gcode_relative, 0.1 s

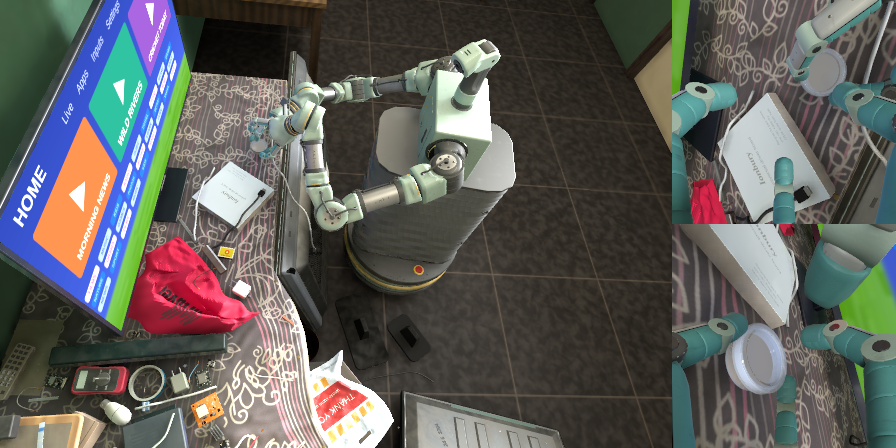R 647 101 73, 55 80 -26, 79 -38 49, 53, tips 0 -40 146, 20 12 143, -34 22 147. L 618 145 146, 64 -17 -75, -55 -78 -30, 83, tips 0 50 146, 42 -24 147, -43 -25 147. Camera 372 998 1180, -2 -50 -87, -98 -14 11

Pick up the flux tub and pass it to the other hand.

T1 G91 G1 X-4.0 Y0.1 Z5.8 A0.0 B0.0 C0.0 S37.7
T2 G91 G1 X2.6 Y-6.4 Z-6.0 A0.0 B0.0 C0.0 S82.3
